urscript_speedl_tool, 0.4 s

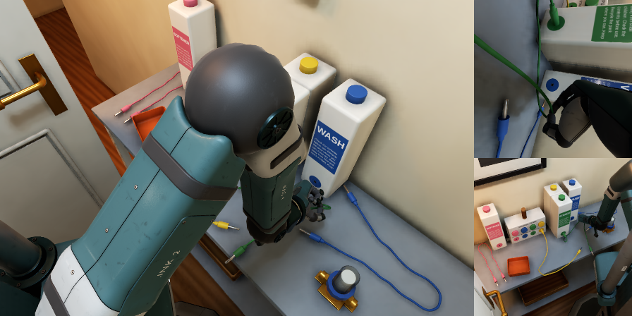R 205 691 364, 77 63 -4, 5 0 100, 0, tips 18 36 106, 19 51 108, 7 45 63. Base. Camera 760, -1 80 60, 100 1 0

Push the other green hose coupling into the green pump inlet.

speedl(in_tool([0.042, 0.003, 0.110, 0.09, 0.09, 0.08]), a=5)
rq_move(255)
set_thumb([0.000, 0.000, 0.000])
set_index([0.000, 0.000, 0.000])
set_middle([0.000, 0.000, 0.000])
set_base([0.000, 0.000, 0.000])
